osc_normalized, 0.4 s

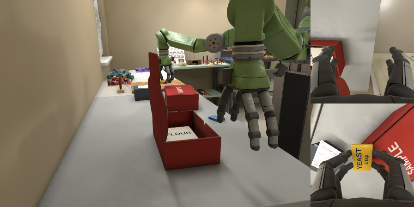R 411 -469 121, 1 -1 -100, -62 79 -1, 45, tips 18 -31 146, 18 30 146, -18 30 146, -18 -31 146. L 399 378 155, -1 1 -100, 0 100 1, 126, tips 18 74 146, 18 -74 146, -18 -73 146, -18 74 146. Base. Camera 649 783 346, -13 -95 -28, -99 15 -4

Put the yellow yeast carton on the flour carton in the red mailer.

[0.064, 0.582, -0.002, 0.004, 0.005, 0.222, 0.52, 0.000, 0.000, 0.000, 0.000, 0.000, 0.000, 0.000, 0.000, 0.000, 0.000, 0.000, 0.000, 0.000, 0.002, -0.001, 0.000, 0.000, 0.000, -1.00, 0.000, 0.000, 0.000, 0.000, 0.000, 0.000, 0.000, 0.000, 0.000, 0.000, 0.000, 0.000, 0.000, 0.000, 0.000]
